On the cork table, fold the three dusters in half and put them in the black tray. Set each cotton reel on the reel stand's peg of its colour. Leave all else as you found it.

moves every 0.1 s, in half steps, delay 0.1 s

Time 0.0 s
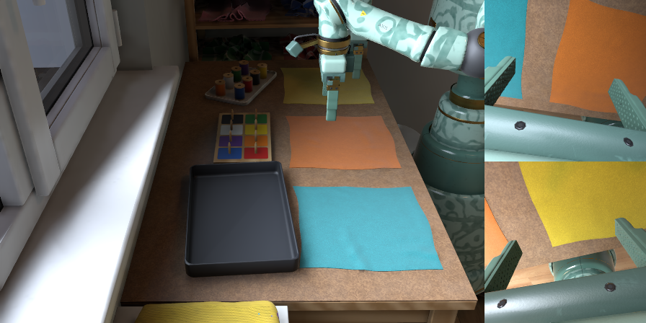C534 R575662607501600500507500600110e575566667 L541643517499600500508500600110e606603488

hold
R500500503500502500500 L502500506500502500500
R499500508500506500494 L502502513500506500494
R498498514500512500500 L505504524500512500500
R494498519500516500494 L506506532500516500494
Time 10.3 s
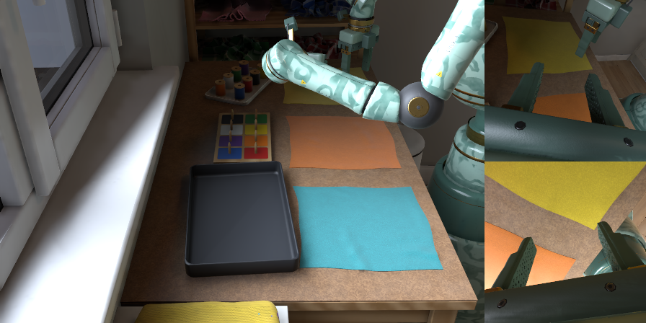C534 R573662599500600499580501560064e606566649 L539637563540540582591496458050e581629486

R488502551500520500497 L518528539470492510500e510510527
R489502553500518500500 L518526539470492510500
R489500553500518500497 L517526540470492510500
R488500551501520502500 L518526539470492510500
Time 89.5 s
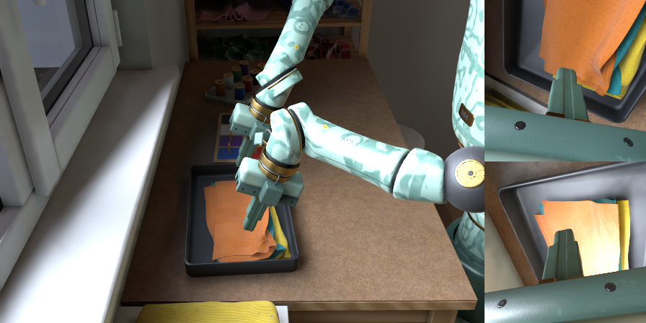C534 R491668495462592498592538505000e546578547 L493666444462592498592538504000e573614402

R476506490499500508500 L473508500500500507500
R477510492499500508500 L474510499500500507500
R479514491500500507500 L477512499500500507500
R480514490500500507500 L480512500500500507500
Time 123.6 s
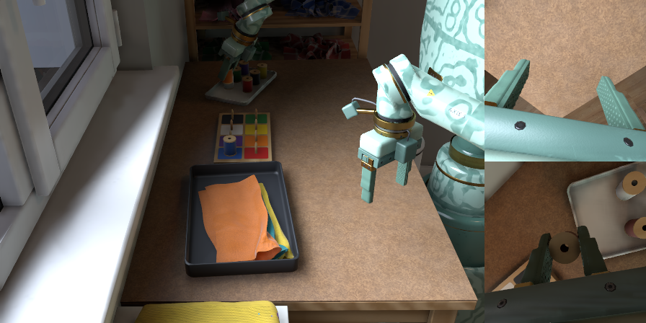C534 R483661597461590522549500587030e547568626 L557654451500600500583500556080e615611408

R523494429499484498500
R522496432500484500500
R521496433500482500500
R520498436500484500500
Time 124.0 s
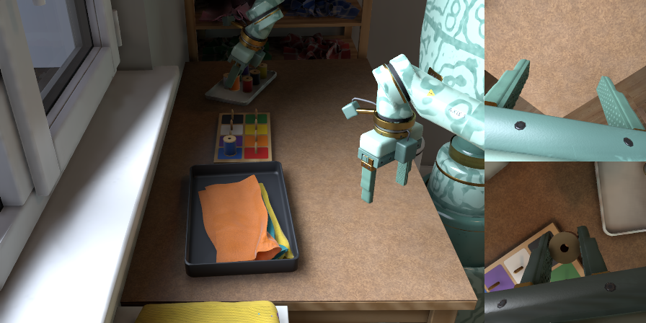C534 R488660582459590517538500593030e544567621 L557654451500600500583500556080e615611408

R520500439500484500500
R521502437500484500500
R520500439500484500500
R520500439500484500500
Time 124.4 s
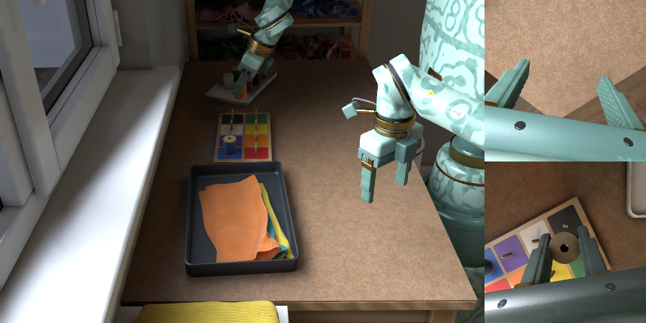C534 R492660569458590512527500596030e541567616 L557654451500600500583500556080e615611408

R520502439500484500500
R520504439500484500500
R519506441500486500500
R518506447500486500500
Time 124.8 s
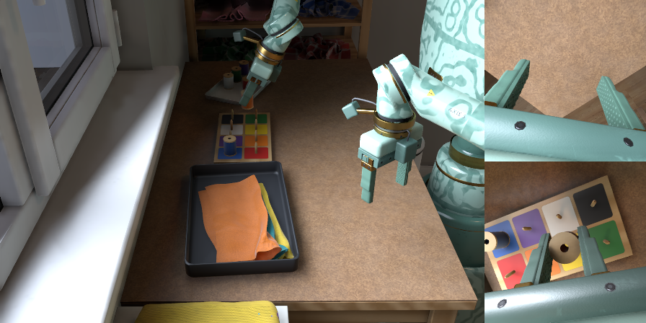C534 R496661556457590507515500599030e539567609 L557654451500600500583500556080e615611408

R516504454499488498500
R514504458497490500500
R511504465498492501500
R509504471500492500500
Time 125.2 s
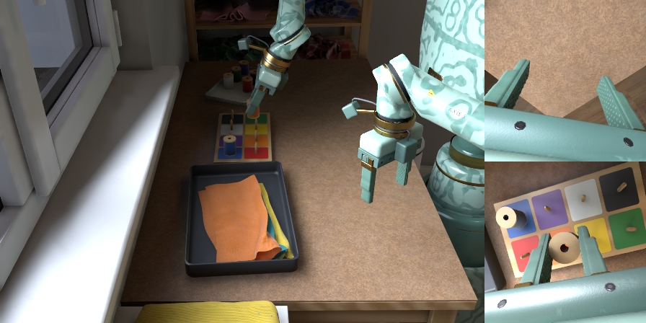C534 R499662546456590503507500600030e537569603 L557654451500600500583500556080e615611408

R507504480500494500500
R505502484500496500500
R504502492
hold
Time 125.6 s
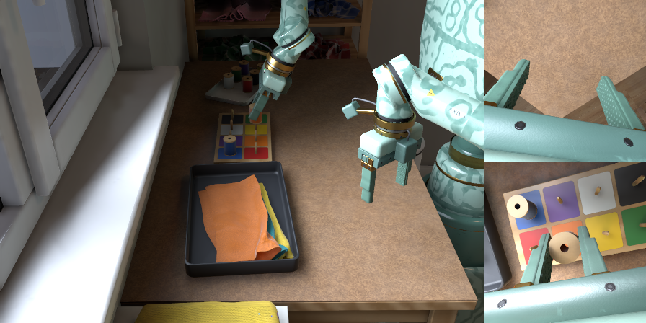C534 R500663542456590501504500600030e536570599 L557654451500600500583500556080e615611408

hold
R502498499
hold
R500502500
R500504500
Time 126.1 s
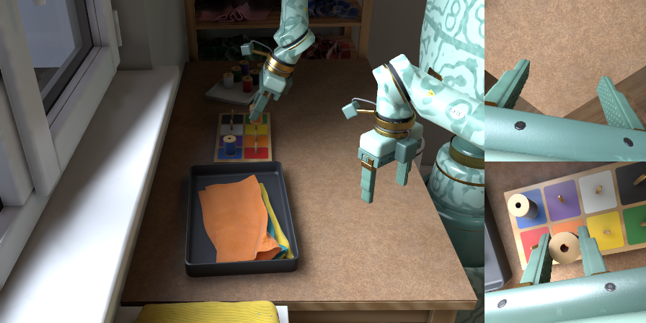C534 R500663542456590501504500600030e536570599 L557654451500600500583500556080e615611408

R500508500
R500512500
R500516500
R500516500
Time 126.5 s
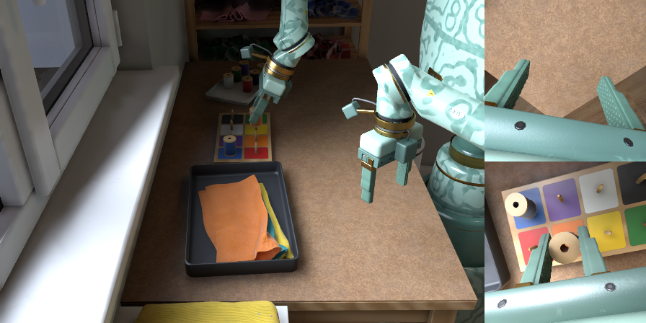C534 R500665542456590501504500600030e536571598 L557654451500600500583500556080e615611408

R500516500
R502514499
R500514500
R500512500
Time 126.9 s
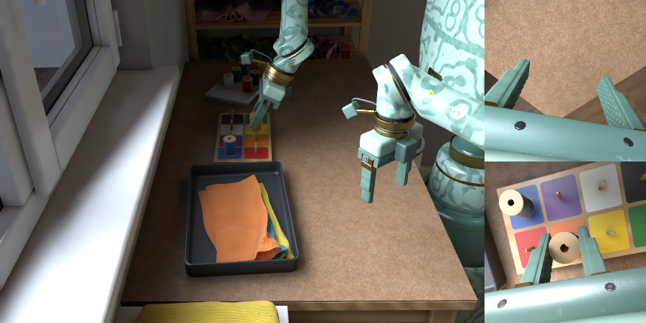C534 R500669542456590501504500600030e537574597 L557654451500600500583500556080e615611408

R500510500
R501506502
R501504502
hold
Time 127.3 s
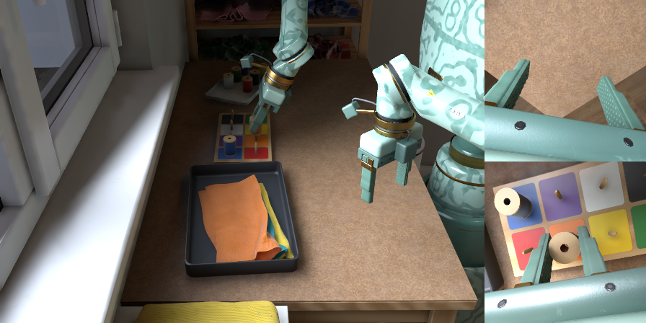C534 R500671542456590501504500600030e537575597 L557654451500600500583500556080e615611408

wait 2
R500502500
R500506500
R502512499
R502516499
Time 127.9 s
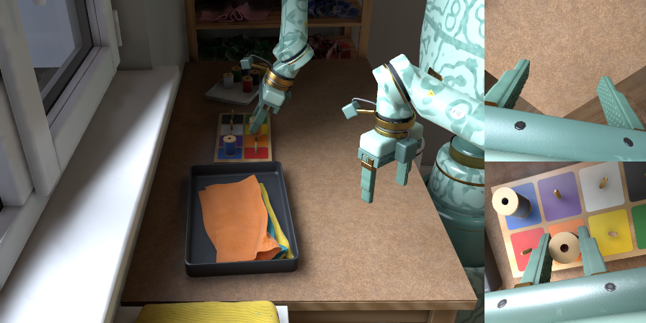C534 R500672542456590501504500600030e537576596 L557654451500600500583500556080e615611408

R502518499
R501516502
R501512502
R500510500
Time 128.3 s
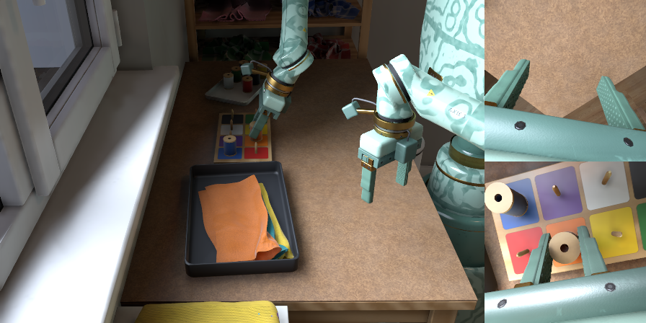C534 R500675542456590501504500600030e537579595 L557654451500600500583500556080e615611408

R500506500
hold
hold
R501500502500500500512
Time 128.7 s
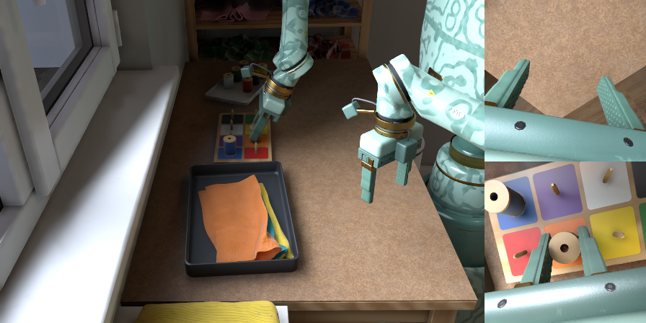C534 R500677542456590501504500600030e538580595 L557654451500600500583500556080e615611408

hold
hold
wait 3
R502494499
R504490499
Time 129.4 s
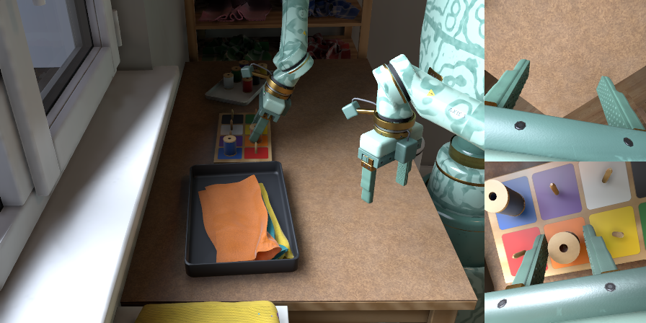C534 R500677542456590501504500600042e538580595 L557654451500600500583500556080e615611408

R507484500
R513478501
R514472499
R517466500
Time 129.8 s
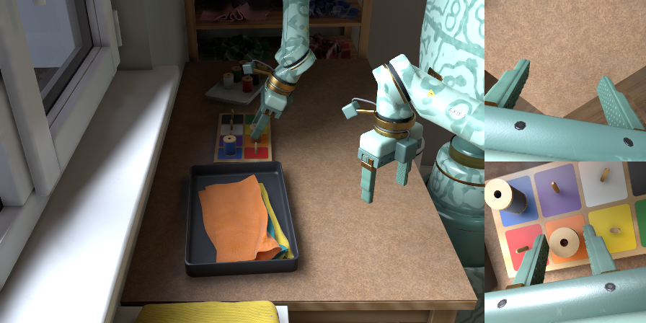C534 R502674542456590501504500600042e537578596 L557654451500600500583500556080e615611408

R521458505
R521454512
R514466519500504500500
R507482530500510500504
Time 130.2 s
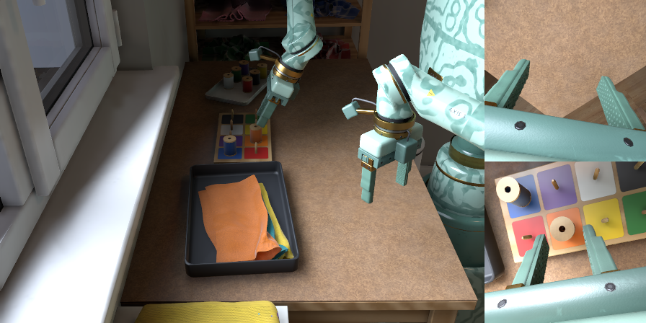C534 R506665543456590501503500600042e537571600 L557654451500600500583500556080e615611408

R502492543500516500500
R498494558502518499500
R496496570500518500500
R496496580500520500500
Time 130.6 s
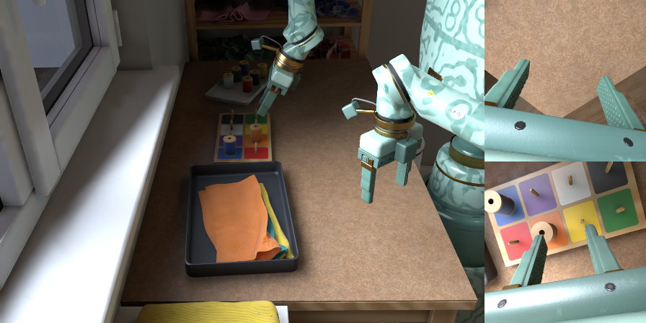C534 R506663551457590506513500599046e538569606 L557654451500600500583500556080e615611408

R495496585500520500500
R495498588500518500500
R496498587500518500500
R497498584500518500500
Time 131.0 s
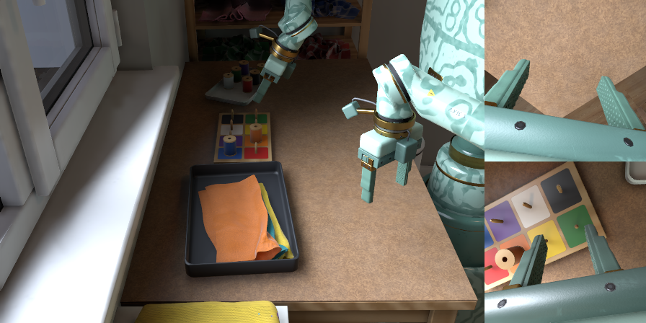C534 R505662569458590511527500596046e542567618 L557654451500600500583500556080e615611408

R496500582500520500500
R496502580502520499500
R497502581502520499500
R498502583500518500500
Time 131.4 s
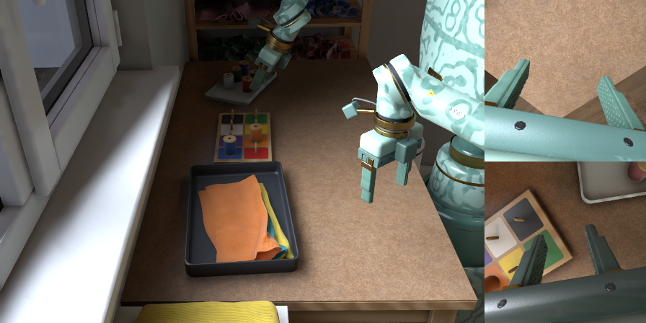C534 R504662587460590517540500592046e548566629 L557654451500600500583500556080e615611408

R500506584501518502500
R498508583501520502500e528498532
R497508577500520500500e523500525
R495508568500520500500e526512526
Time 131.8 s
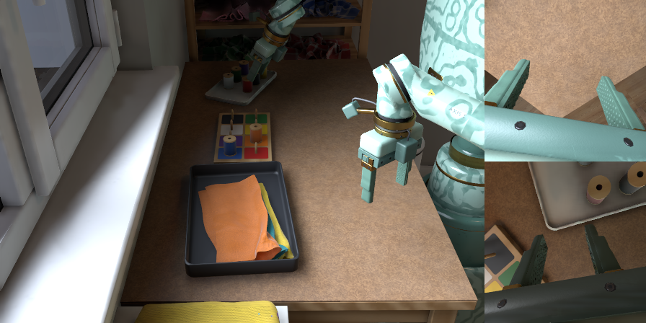C534 R503663604463590523552500585046e555566637 L558654451500600500583500556080e615611408

R496512555500518500500
R495514544500516500500
R491520531
R489530523
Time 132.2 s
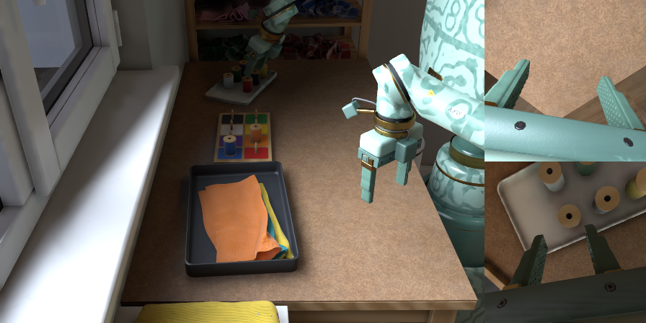C534 R502666616466590527563500577046e559568641 L558654451500600500583500556080e615611408

R487536517
R488536514
R491532511
R493526510
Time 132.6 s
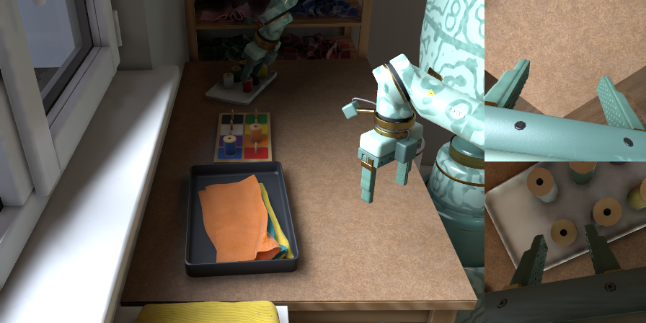C534 R499673620467590528564500577046e557572638 L557654451500600500583500556080e615611408

R493522508
R494518505
R494514505
R495508504
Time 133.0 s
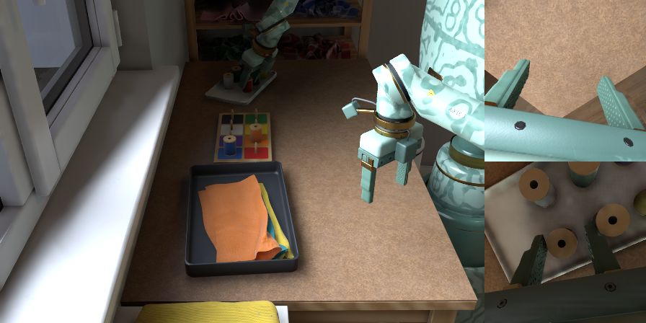C534 R498679622467590528564500577046e556576636 L557654451500600500583500556080e615611408

R498504501
hold
hold
hold
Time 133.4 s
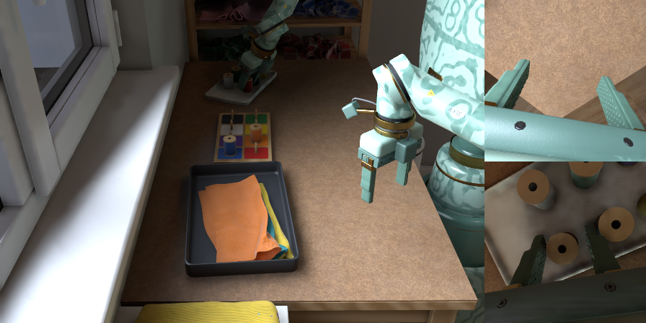C534 R497680623466590528564500577046e556577636 L557654451500600500583500556080e615611408

R500498500500500500495
hold
R502498499500500500495
R502500499
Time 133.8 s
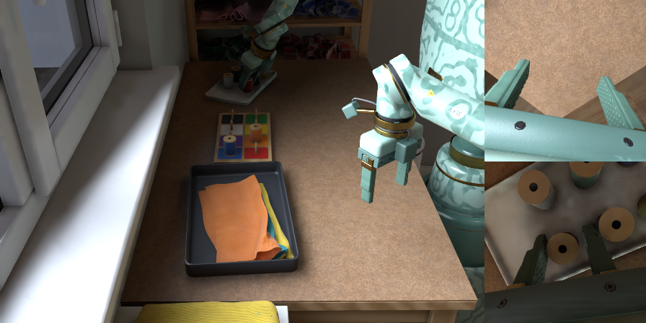C534 R497680623466590528564500577035e556577636 L557654451500600500583500556080e615611408

R500500500500500500495
hold
R500498500500500500495
hold
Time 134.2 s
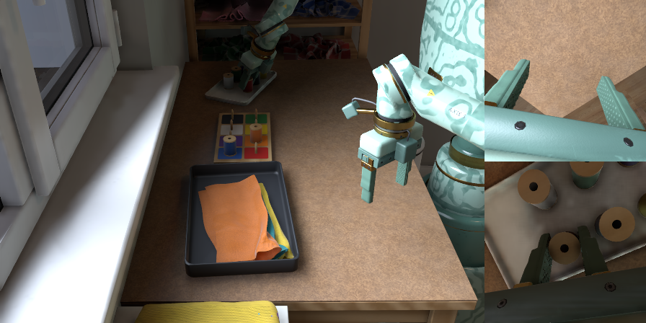C534 R497680622466590528564500577030e556577636 L557654451500600500583500556080e615611408

R502500499500500500495
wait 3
R501492502
R501484502
R500478500
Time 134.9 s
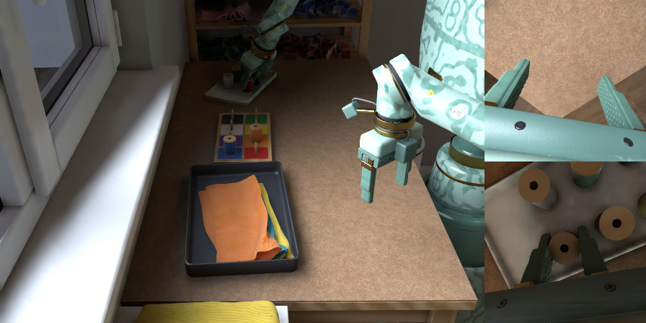C534 R497679622467590528564500577029e556576636 L557654451500600500583500556080e615611408

R502474499
R500466500
R502462499
R500456490
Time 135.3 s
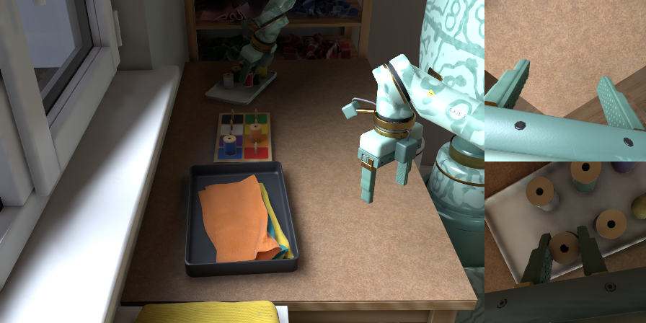C534 R497674622467590528564500577029e557573638 L557654451500600500583500556080e615611408

R501454482
R500464470500496500500
R500476463500492500500
R500484453500488500500
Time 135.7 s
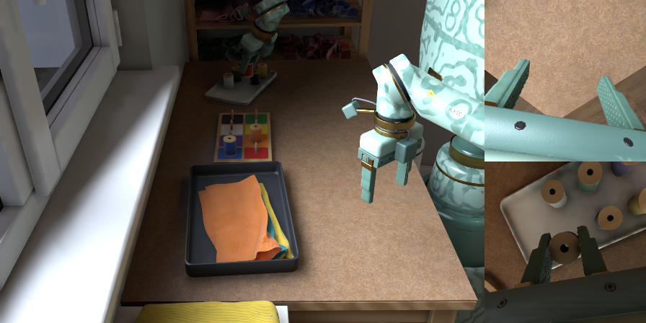C534 R497665619466590527563500578029e558569640 L557654451500600500583500556080e615611408

R502486444500486500500
R503488436500484500500
R502488432500484500500
R501490427500486500500
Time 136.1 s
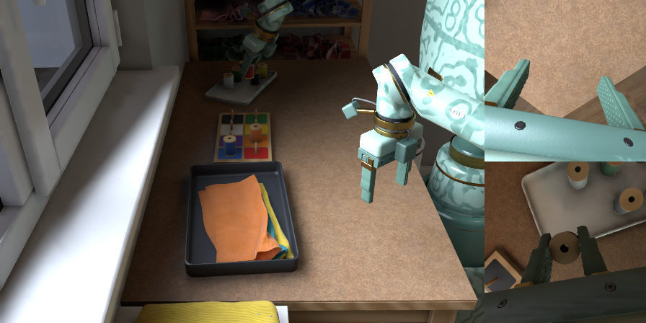C534 R498662607464590524555500583029e555567637 L557654451500600500583500556080e615611408

R502492424500486500500
R501494423500486500500
R501496423500484500500e468496456
R503496423500484500500
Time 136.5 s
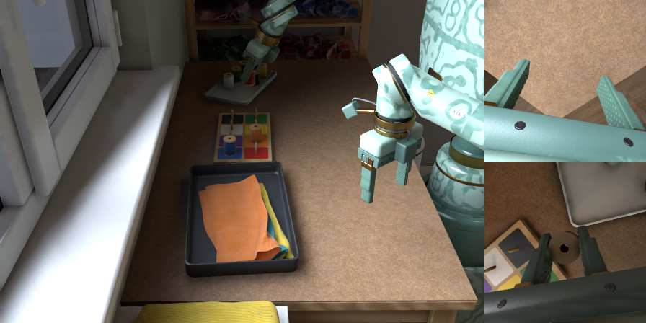C534 R498661592461590520546500589029e550567630 L557654451500600500583500556080e615611408

R503496426500486500500
R501498427500486500500
R501500430500486500500
R502500432498486501500
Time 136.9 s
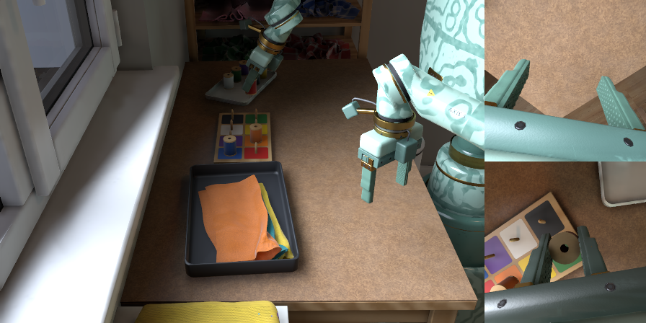C534 R498660576459590516536500593029e544567621 L557654451500600500583500556080e615611408

R502500432498486501500
R502500432500486500500
R502500432500486500500
R502500432500486500500
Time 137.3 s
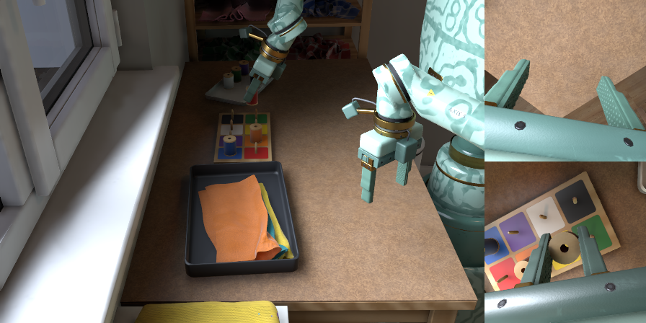C534 R498660561458590512526500596029e540568611 L557654451500600500583500556080e615611408

R503502433500486500500
R502502434500486500500
R503504436500488500500
R502504442500488500500
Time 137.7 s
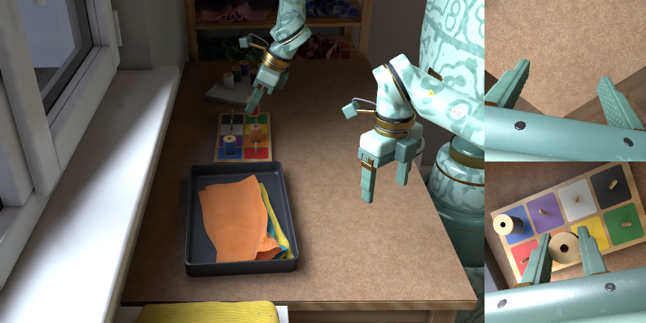C534 R499661547457590507516500599029e537570601 L557654451500600500583500556080e615611408

R501504447498488501500
R503504453498490501500
R502504459500492500500
R501502464500492500500
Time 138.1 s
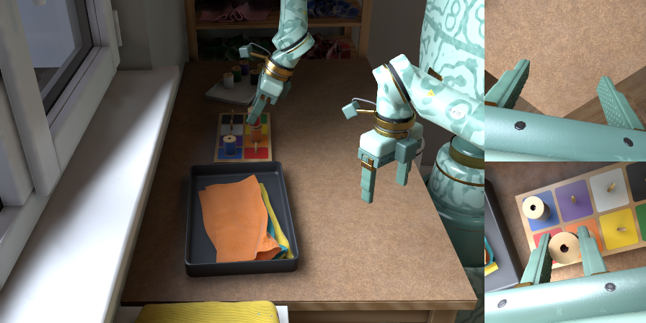C534 R499662535456590504509500600029e536572593 L557654451500600500583500556080e615611408

R500502470
R501502477500496500500
R503502483500496500500
R501500492
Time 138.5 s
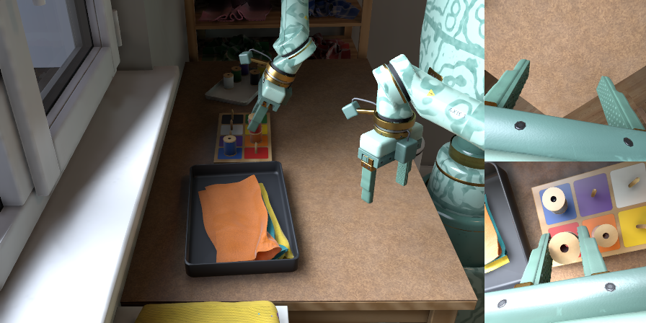C534 R499663529456590502504500600029e535573587 L557654451500600500583500556080e615611408

hold
hold
hold
R500502500
R502504499
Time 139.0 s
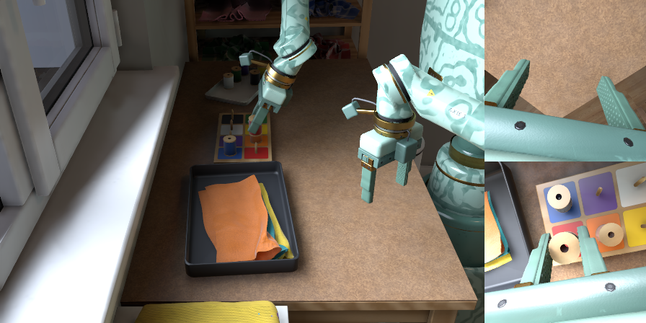C534 R499663528456590502503500600029e535573586 L557654451500600500583500556080e615611408

R503508500
R503510500
R502514499
R502516499
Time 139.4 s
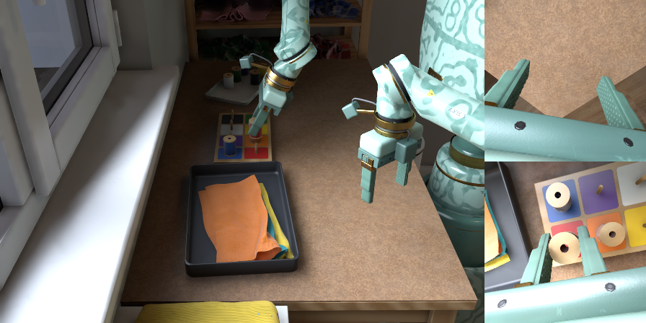C534 R500665527456590502503500600029e536574586 L557654451500600500583500556080e615611408

R500518500
R500518500
R501518502
R501518502
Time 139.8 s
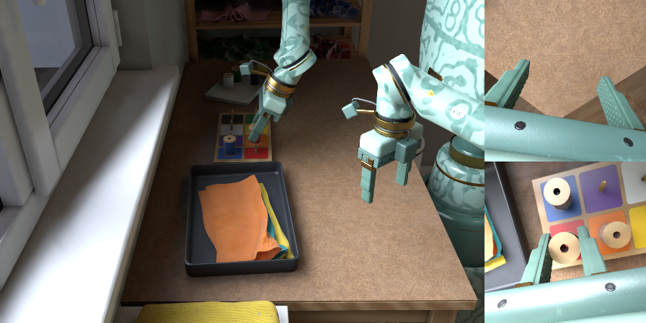C534 R500669527456590502503500600029e536577585 L557654451500600500583500556080e615611408

R500520500
R502518499
R502518499
R500516500
